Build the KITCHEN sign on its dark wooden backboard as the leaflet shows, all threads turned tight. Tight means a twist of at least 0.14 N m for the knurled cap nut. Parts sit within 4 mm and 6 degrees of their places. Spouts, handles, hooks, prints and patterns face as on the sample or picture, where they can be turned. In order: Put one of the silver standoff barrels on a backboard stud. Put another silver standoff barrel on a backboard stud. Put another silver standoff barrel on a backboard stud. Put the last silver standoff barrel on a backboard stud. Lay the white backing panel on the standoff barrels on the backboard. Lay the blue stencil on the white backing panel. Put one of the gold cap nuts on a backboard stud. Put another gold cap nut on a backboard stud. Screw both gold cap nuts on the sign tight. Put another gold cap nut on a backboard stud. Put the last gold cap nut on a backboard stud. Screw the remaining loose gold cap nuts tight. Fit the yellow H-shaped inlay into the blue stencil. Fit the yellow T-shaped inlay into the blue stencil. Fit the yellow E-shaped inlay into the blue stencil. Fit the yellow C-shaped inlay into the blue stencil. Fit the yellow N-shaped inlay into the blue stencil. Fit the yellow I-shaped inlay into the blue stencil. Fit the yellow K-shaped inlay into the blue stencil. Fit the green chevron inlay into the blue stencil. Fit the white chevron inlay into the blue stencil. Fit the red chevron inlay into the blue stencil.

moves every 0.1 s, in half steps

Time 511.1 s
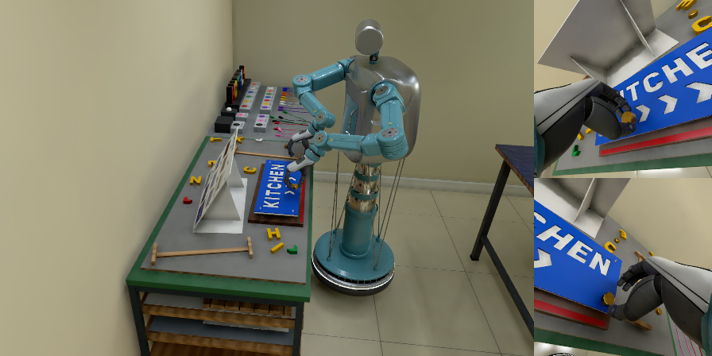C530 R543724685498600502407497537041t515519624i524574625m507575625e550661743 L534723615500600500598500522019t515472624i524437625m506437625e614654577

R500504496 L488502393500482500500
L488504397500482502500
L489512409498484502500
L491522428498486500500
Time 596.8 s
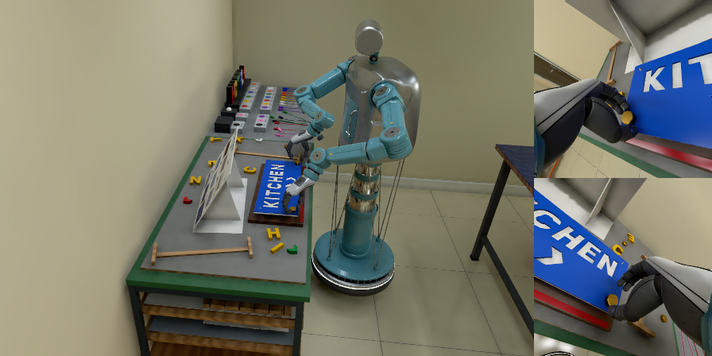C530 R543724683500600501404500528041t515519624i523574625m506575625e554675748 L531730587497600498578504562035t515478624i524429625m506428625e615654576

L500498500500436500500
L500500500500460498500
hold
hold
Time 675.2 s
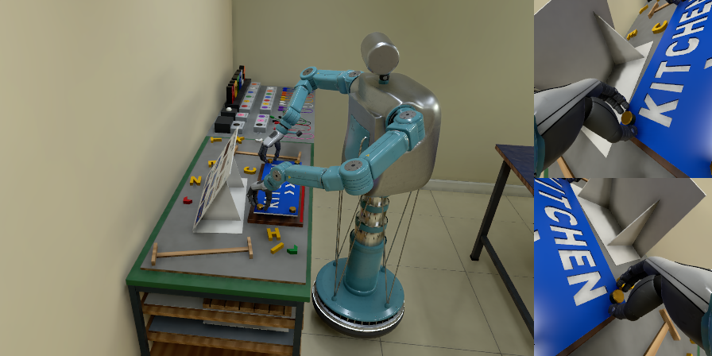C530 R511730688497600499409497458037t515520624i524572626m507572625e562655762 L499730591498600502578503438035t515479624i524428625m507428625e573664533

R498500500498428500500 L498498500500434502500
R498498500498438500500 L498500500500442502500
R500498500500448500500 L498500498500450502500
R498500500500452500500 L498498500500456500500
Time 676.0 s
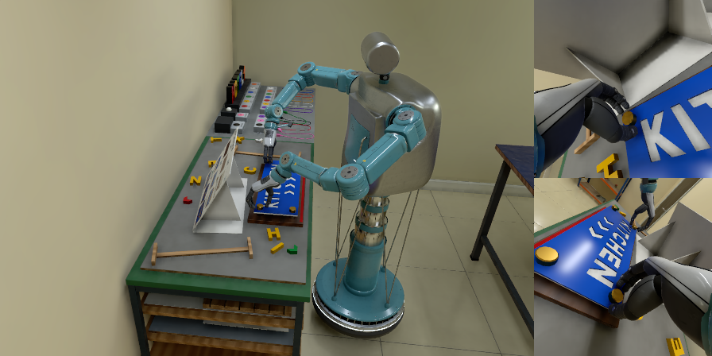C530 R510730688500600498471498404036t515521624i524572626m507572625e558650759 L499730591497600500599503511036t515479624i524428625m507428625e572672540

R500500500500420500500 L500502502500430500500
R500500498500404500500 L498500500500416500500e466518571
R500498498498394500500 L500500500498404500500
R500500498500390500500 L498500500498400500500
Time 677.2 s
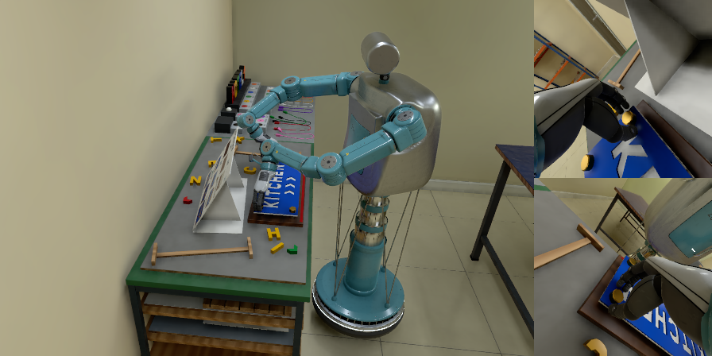C530 R511730688503600500599497487036t515521624i524572626m507572625e536657727 L499730592499600497526504597036t515479624i524428625m507428625e561678570

hold
R500500500500506500500t500504500i499496500m500498500 L500500498500506500500t500497500i500501500m500502500
R498500500500514498500t500509500i499491500m500492500 L500500498500512502500t500492500i500507500m500507500
R498500500500532498500t500504500i500496500m500497500 L500500498500528500500t500489500i500511500m500511500
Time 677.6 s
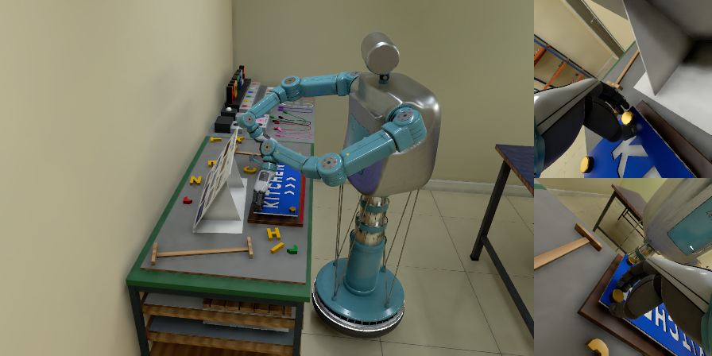C530 R510730688503600499598497482029t515525625i524568626m507569625e536657727 L499730591499600497529503596031t515476624i524430625m507431625e561678569

R500500500500552500500t501510498i500495499m500496499e513498537 L500500500500548500500t500496500i500505500m500504500e511496447
R500500500500578502500t502519494i499491497m499493497 L500500500500572500500t500493498i499501499m499502499
R500500500500598500500t503527490i498487495m499488495 L500502500500590500500t501481494i498505498m499507497
R500500500500608500500t502519493i498489496m499492497e555492589 L500500498500598500500t503470488i498512496m499513494e533482404
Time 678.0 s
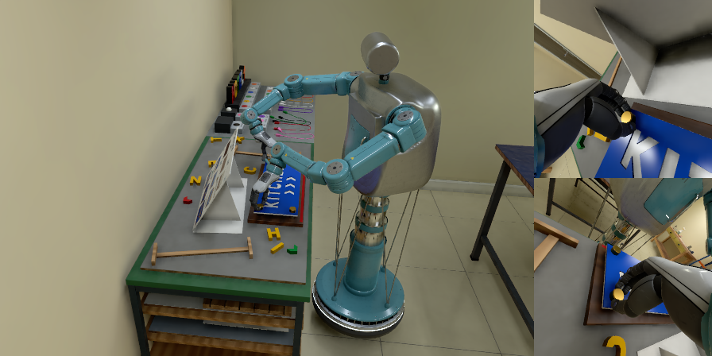C530 R510730688503600499576497435019t515531623i524565625m506565624e542657739 L499730592498600497570504571021t516471624i524435624m506435625e565677555

R500498500500610500500t502520493i498488496m500492497 L500500496502598500500t503471488i498513496
R500498498498610500500t502521492m500492497 L500500496502600500500t503470488i498514496m500515494
R500498498498608500500t503525491i498486496m500490497e563478568 L498498496502598500500e534466431
R500498498498592500500t503528489i498484495m500489496 L498498498500582500500t502471488
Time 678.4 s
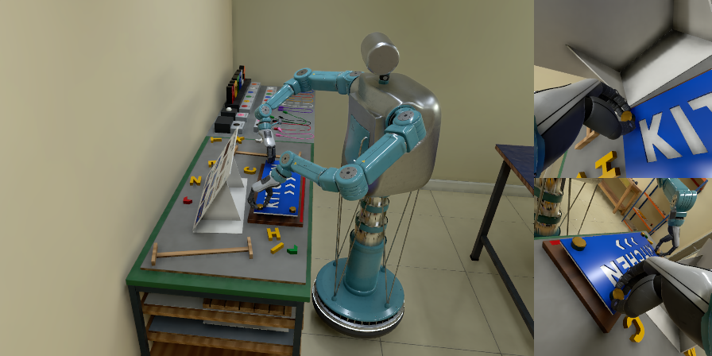C530 R511730689501600498508498400019t515531623i524565625m506564624e554654755 L499730592497600500600503508018t516469624i523436625m507436624e573672538

R498498498498572500500t503529488i497484495m500488496e529472529 L498500498502564500500m499515494
R498500498500562500500t503530487 L498500498502556500500
R498500498500560500500t504530487m499489495 L498500498502554500500
R498500498498554502500 L498500498500550500500e493466491
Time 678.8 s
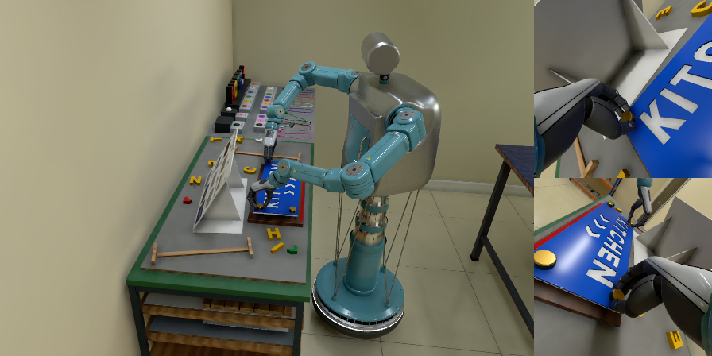C530 R511730689500600498460498408018t515531624i524564625m507564624e559649760 L499730591497600501593503464018t516469624i523436625m506436624e575667533

R498500498498550500500 L498500500500544500500
R498500496500548500500 L498500498500542500500
R498500496500548500500 L498500498500544500500
R498500496500556500500e506522501 L498500498500550500500
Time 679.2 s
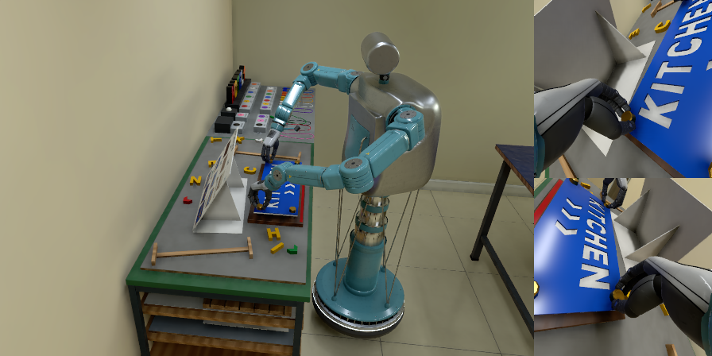C530 R511730688499600497431497428018t514531624i523564625m506564624e562650762 L499730591497600502577503437018t516469624i523436625m506436624e573662533

R496500498502564500500 L498500498500558498500
R496500496502570502500 L496500500500564500500e485530532
R494500497500584502500 L496500500500576500500e477540550
R494500499500600502500 L498500500500588500500
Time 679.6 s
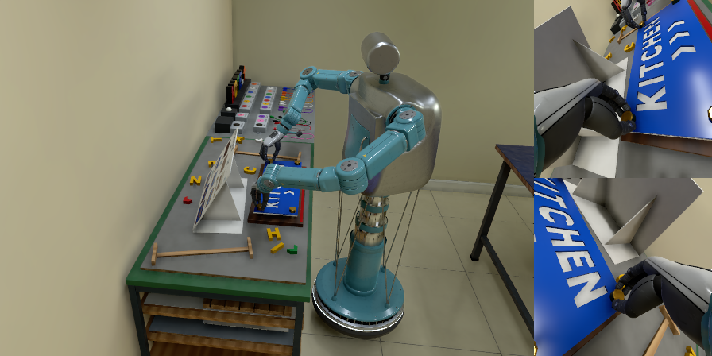C530 R511730688498600499405497470018t513531624i523564625m506564624e560656760 L499730591499600503541503409018t517470624i523436625m506436624e570667539

R494500499500608502500e442544437 L498500500500584500500
R494500499502612502500 L498500502500570500500t500470487m499513494
R494498499502598500500 L498500502500544498500
R494498501502578500500 L500500502500520498500
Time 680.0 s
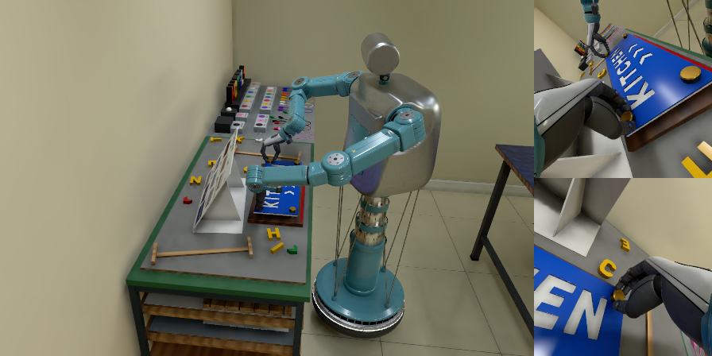C530 R511730688497600500410498543018t511531623i523563625m506564624e550665747 L499730591500600504494504400018t517469624i524436625m505436624e561667554

R496500500502550500500t509530487m500488495
hold
R496500502
Rt512529488m499487494
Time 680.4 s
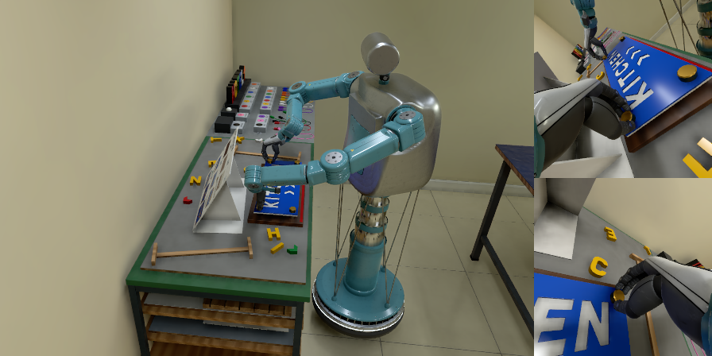C530 R511730688497600501421498561018t510531623i523563625m506565624e547668742 L499730591500600504492504400018t516469624i523436625m505436624e560667555

R500500500500500500500 L500500500500500500500
hold
R498502500 Lt500471488i498514495m501514494
hold
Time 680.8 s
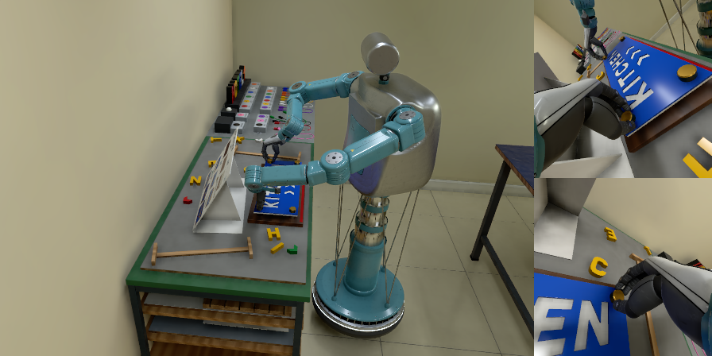C530 R511730688497600500421498561018t511531623i524563625m506564624e547668742 L499730591500600504492504400018t516469624i524436625m505436624e561667554

hold
R496502502504496500500t506516496i499493498m500493498 L498500504500496498500t500485495i499507498m499507497
R494502503504492500500t500501500i500499500m500499500 L498500504500488498500t501500500i499500500m499501500
R494500503504490500500t500499500i500501500m500501500 L498500504498470498500t501500500i500499500m499499500
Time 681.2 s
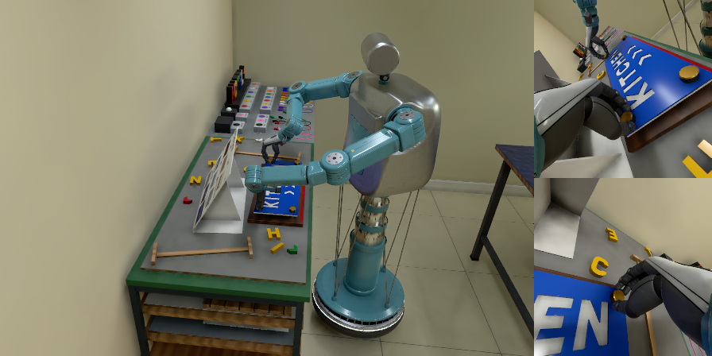C530 R511730688497600501419497558020t511529624i524563625m506564624e547668743 L499730591500600504495504400020t515471624i524436625m506436625e561667554

R496500502502488500500t500500499i500502500m500502500 L500500502498452498500t500501500i500498500m499498500
R498500502502488500500t501500499i500503500m500503500 L500502500500430500500i500497500m500497500
R498502502502488500500t501500499i500503500m500503500 L502502500500416500500t500501499i500497500m500497500e549492421
R498500502500478500500t503494500i500506500m500506500 L502500502502416500500t500506499i500493500m500495500
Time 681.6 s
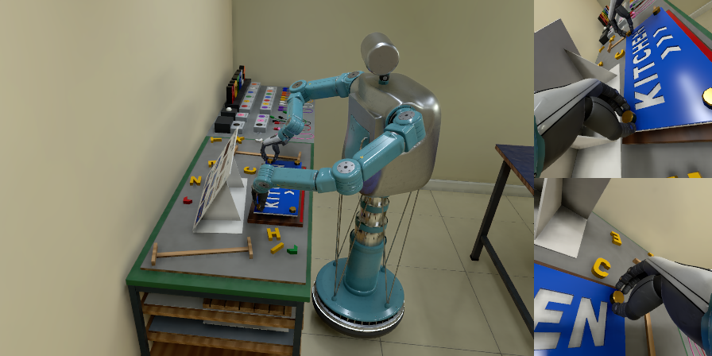C530 R511730688497600502414496551026t511526623i524566625m506567624e548667744 L498731591499600502540502409025t515473624i524433625m506433625e569668539

R498500502500468500500t504494500 L502498504502424500500t500507500i500495500m500496500
R500500502500458500500t504494501m501503501 L502498504502430500500t500505500i500497500e519490472
R500502500500444500500t502499501i500502500 L502500502502430500500t500502501
R500500500500432500500e535466549 L500500500500428500500m501499500
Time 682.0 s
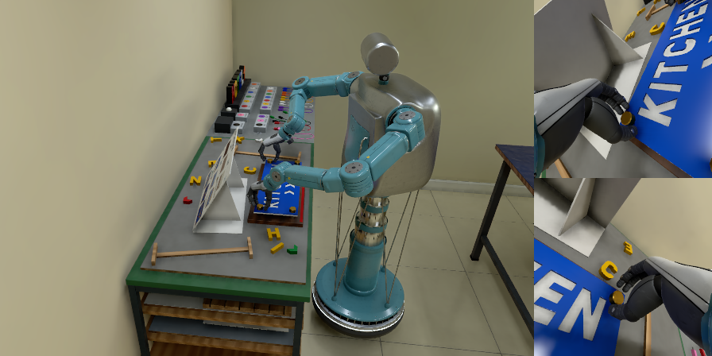C530 R510730688497600501404497529037t515520624i524571625m506572625e553664751 L499730591498600502577503436035t515479624i524428625m506429625e574666533

R500500502500422500500 L498500500500424500500
R500500502500410500500 L498500500500414502500t500499500
R502502502500404498500 L498500500500408502500
R500500500498410498500e525460526 L496498500500414502500
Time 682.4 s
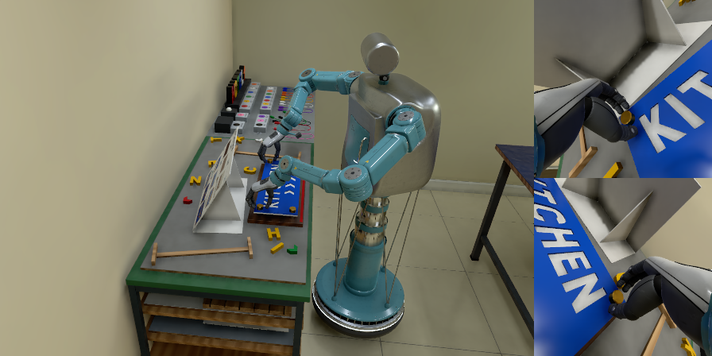C530 R511731688497600500408497461036t515521624i524572625m507572625e561656761 L499730591497600501600503496035t515479624i524428625m507428625e574672536

R500500500498422498500 L498498500500426502500
R498498500498430500500e492458501 L498500500498434500500
R498498500498442500500 L500502500498444500500
R496498500500452502500 L500500500500454500500
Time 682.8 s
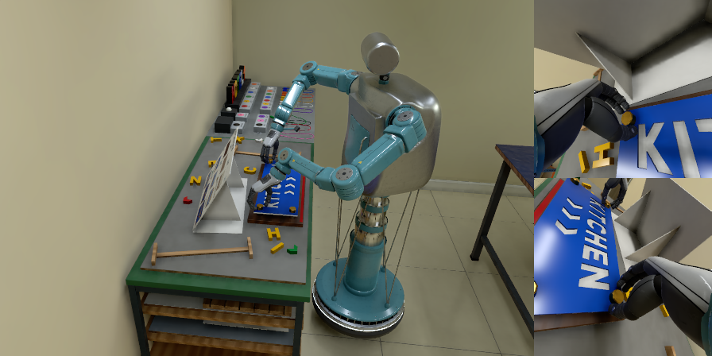C530 R511730688498600497438497421036t515521624i524572625m507572625e560648762 L499730592497600499590504543035t515478624i524428625m507428625e570677546

R498500500500456500500 L500500500500458500500
R500500500500454500500e489504491 L500500502500460498500
R498500500500448500500e495530494 L500502502498454498500
R502502500500436500500e495548490 L498500500498442500500
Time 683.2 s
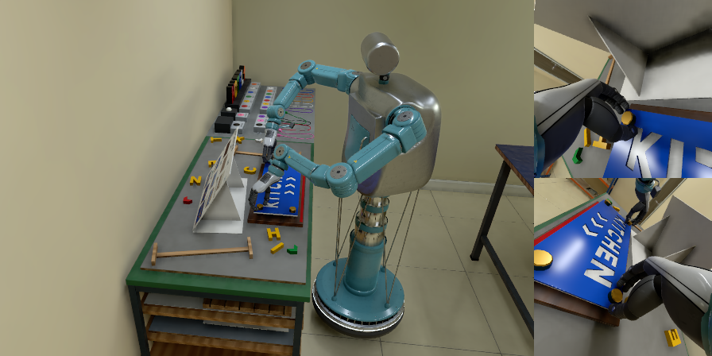C530 R510730689498600497468497405036t515521624i524572625m507572625e558648760 L499730592498600498572503569035t515478624i524428625m507428625e566679554

R502500498500426500500 L500500500500434500500
R500498498500416500500 L500498500500434500500
R500500498500404500500 L500502500498440500500
R500500498500394500500 L500502500498458500500
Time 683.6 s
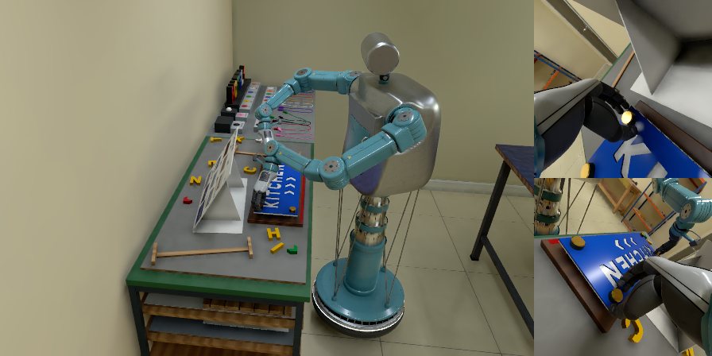C530 R510730688500600497526497404036t515521624i524572625m507572625e551655752 L499730592499600497533503594035t515478624i524428625m507428625e562680568

R500500500500392500500
R500500500502392500500e439508411
R500500500502392500500 L500500500500500500500
R498500500502404500500
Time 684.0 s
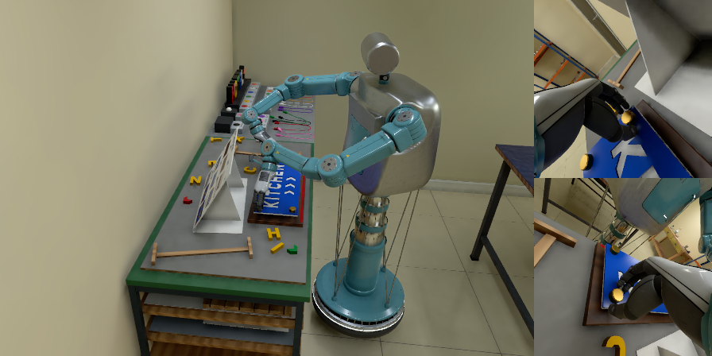C530 R510730688503600497586496450036t515521624i524572625m507572625e540658735 L499730592499600497525504597035t515478624i524428625m507428625e562680571

R500502502502424500500e468490439
R500500502502450502500 L500498500e497494494
R498498500502478502500
hold
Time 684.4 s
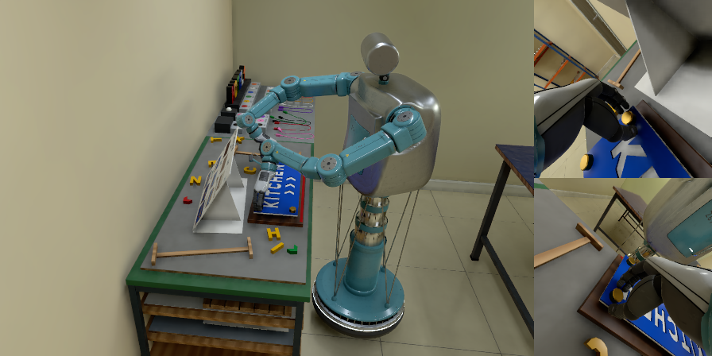C530 R510730688504600499599496486036t515521624i524572625m507572625e535657726 L499730592499600497525504597035t515478624i524428625m507428625e561679570

R500502502
hold
hold
Rt500501500
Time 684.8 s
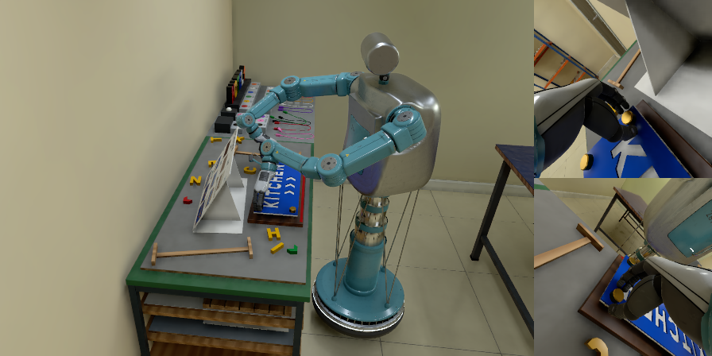C530 R510730688504600499599496486036t515521624i524572625m507572625e535657726 L499730592499600497525504597035t515478624i524428625m507428625e561679570

R500500500500504500500t500507500i500495500m500494500 L500500500500506500500t500494500i500505500m500505500
R500500500500510500500t500512500i500489500m500489500 L500500498500512500500t500489500i500511500m500511500
R500500500500512500500t500505500i500494500m500495500 L500500498500528500500t500495500i500506500m500505500
R500500500502514500500t501507498i499498499m500498498 L500500500500548500500t500492498i499503499m500503499
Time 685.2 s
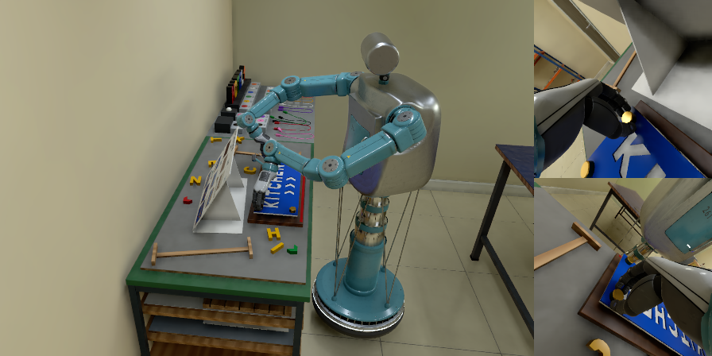C530 R510730688504600499598496480023t515529625i524566626m507566626e536657727 L499730591498600497539504592023t515472625i524435625m507435625e562679567

R498500500500526500500t502517494i499494498m499493496 L500502500500572500500t501481493i498507497m499507496
R498500500500540500500t503528488i498488496m499487494 L500500498500590500500t503470488i498513495m499513494e528488409
R500498500500548500500t503528488i498486495m499486494 L500498498500598500500t503470488i498514496
R502498500500546500500t505528489i498484495m499484494 L500498496502600500500i498514496m500513495
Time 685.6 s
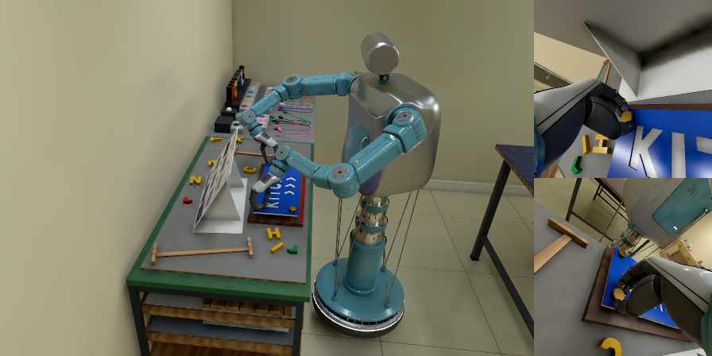C530 R510730689503600499588497453018t512533623i524565625m506566624e538657733 L499731592497600498587504550019t515469623i523436625m506436624e568678550

R502498498500530500500 L498498498502600500500m500513495e537470418
R500498498t508528488 L498498498500596500500t503471488i498515495
Rt509529488 L498498498500572500500
L498498498502548500500
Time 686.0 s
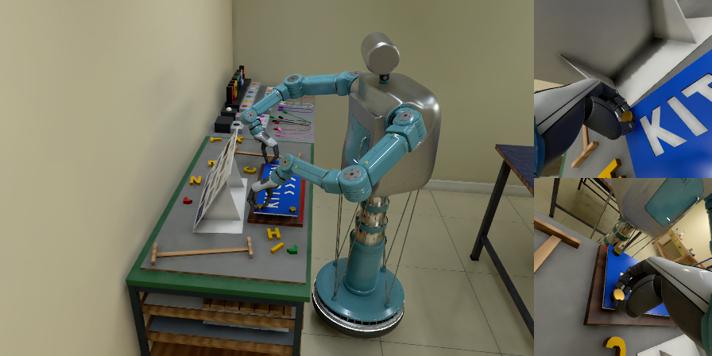C530 R510730689503600499584497445018t512532623i525564625m505565625e540657736 L499730591497600500600503493019t515469624i523436625m506436624e574672537

L498498500502536500500
L498498500502532502500
L498500500500532500500
L498500500500536500500
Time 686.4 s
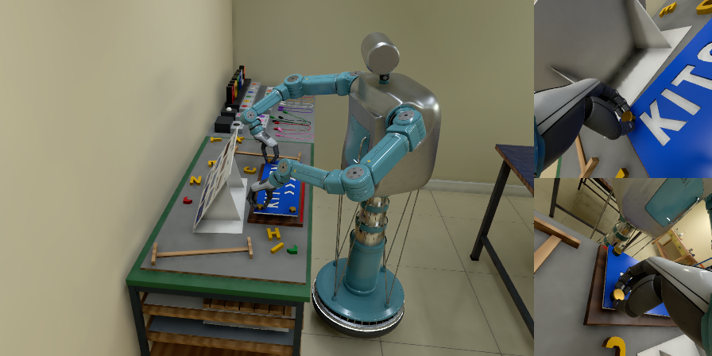C530 R510730689503600499584496445018t512532623i525564625m505564625e540657736 L499730591497600501595503469019t515470624i523436625m506436624e575670534

Rt509529487i496486495 L500500500500548500500e489464491
L500500500500558498500
L500500500500564498500
L498500500500566500500
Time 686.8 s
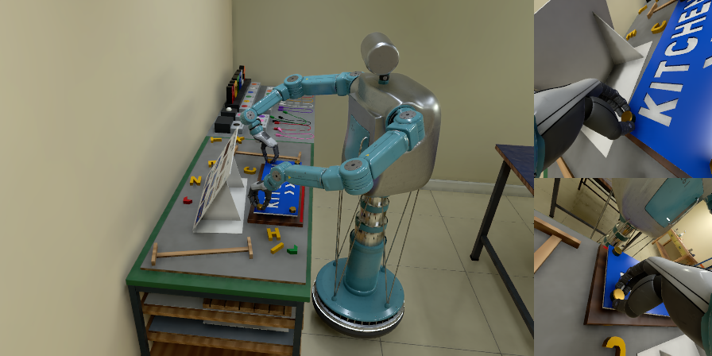C530 R510730689503600499584496445018t513532623i524565625m505564625e540657736 L499731591498600502574503433019t515469624i523436625m506436624e573663533

L498500500502566500500
L498498500502564500500
L500498502502554500500
L500498502500542500500
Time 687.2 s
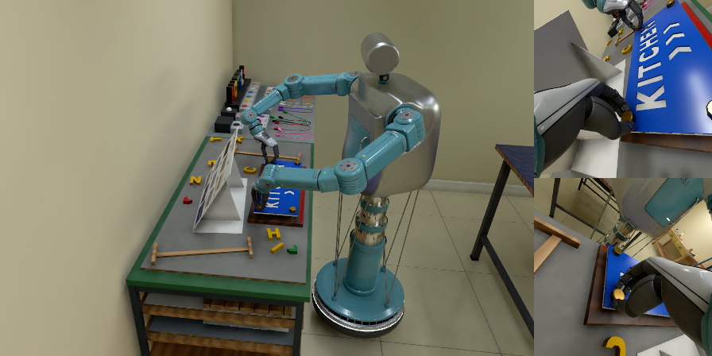C530 R510730689503600499584496445018t513532623i524565625m505564625e540657736 L499730591499600503544503410019t515470624i523436625m506436624e570666538

L500498502500536500500
Rt509529488i497484495 L500498502500534500500
L500498502500532500500
L500498502500532500500
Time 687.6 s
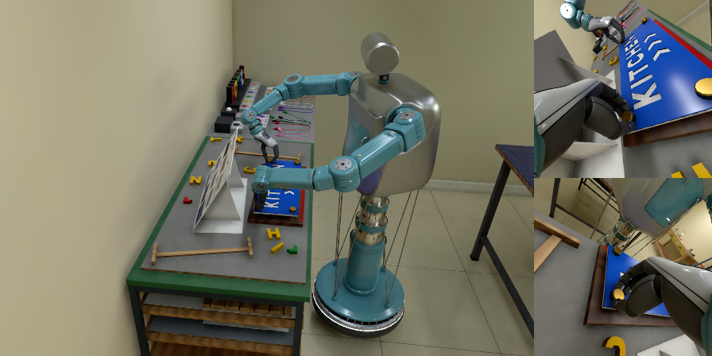C530 R510730689503600499584497445018t514532623i524565625m505564625e540657736 L499730591499600504519504402019t515470624i523436625m506436624e566668544

L500498502500540500500
R500500500 L500500500500492500500
hold
hold
